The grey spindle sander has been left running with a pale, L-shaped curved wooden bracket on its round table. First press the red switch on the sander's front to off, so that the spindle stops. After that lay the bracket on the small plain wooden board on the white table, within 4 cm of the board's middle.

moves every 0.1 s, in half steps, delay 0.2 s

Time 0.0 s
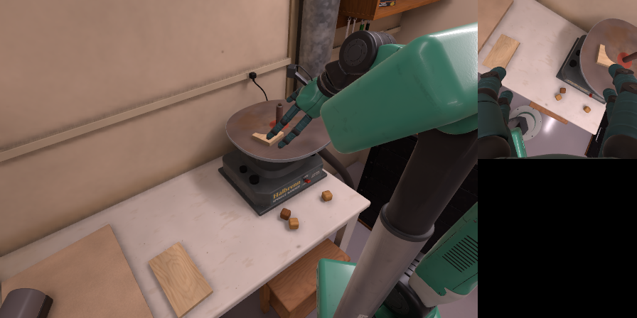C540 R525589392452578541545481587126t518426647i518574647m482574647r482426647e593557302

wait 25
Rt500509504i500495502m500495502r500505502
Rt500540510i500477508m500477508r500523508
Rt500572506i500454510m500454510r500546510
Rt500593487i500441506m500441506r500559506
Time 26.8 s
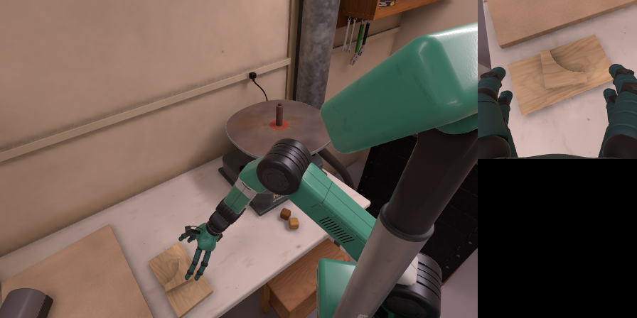C540 R444702363435573479469500595126t518426647i518574647m482574647r482426647e521594354

R523476497
R511488499
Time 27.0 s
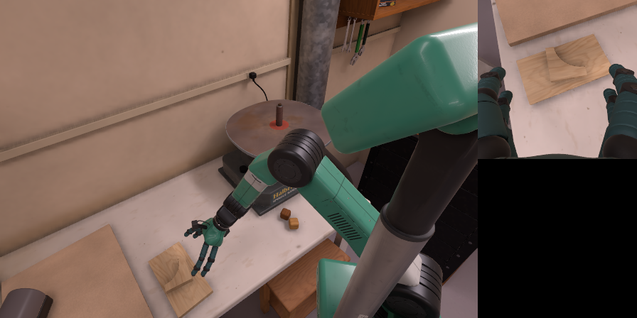C540 R450696363435574480469500595126t518426647i518574647m482574647r482426647e526588353

hold
hold
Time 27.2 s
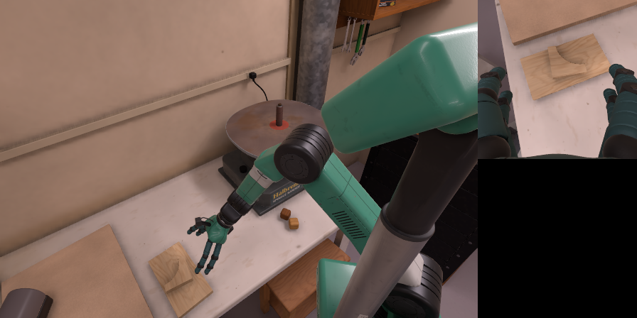C540 R453693363436574479469500595126t518426647i518574647m482574647r482426647e529585352

hold
hold
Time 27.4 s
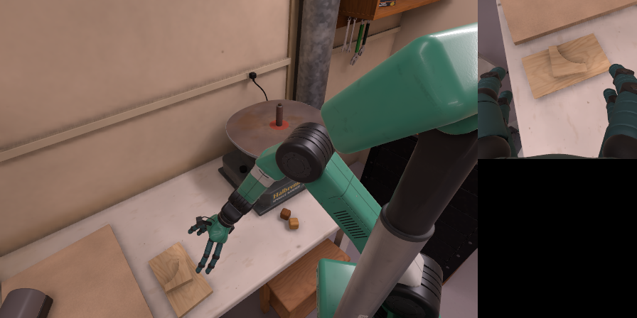C540 R453693363436574479469500595126t518426647i518574647m482574647r482426647e529584352

hold
hold
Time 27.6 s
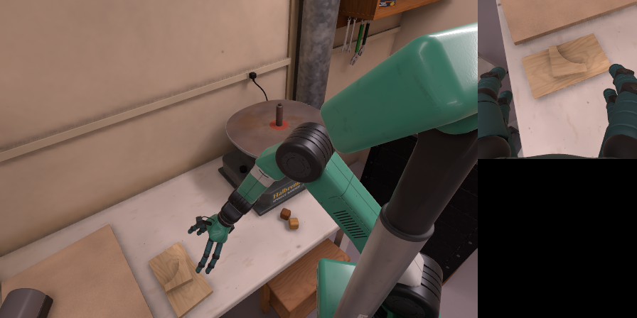C540 R453693363436574479469500595126t518426647i518574647m482574647r482426647e529585352

hold
hold
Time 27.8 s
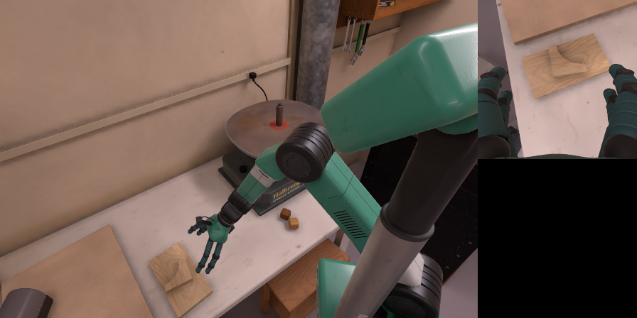C540 R453693363436574479469500595126t518426647i518574647m482574647r482426647e529585352

hold
hold
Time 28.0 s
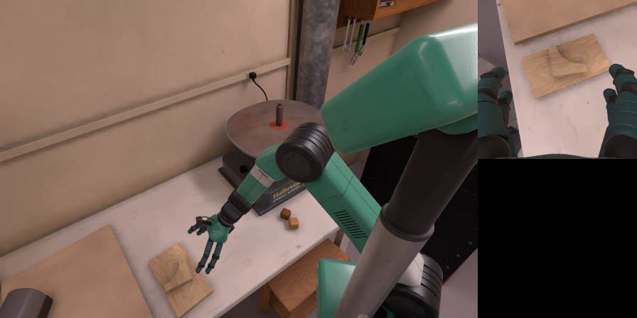C540 R453693363436574479469500595126t518426647i518574647m482574647r482426647e529585352

hold
hold
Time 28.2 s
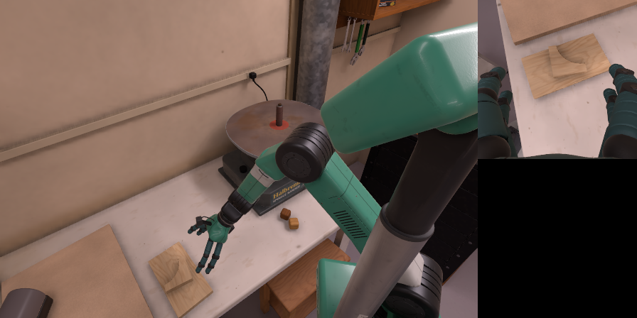C540 R453693363436574479469500595126t518426647i518574647m482574647r482426647e529585352

done
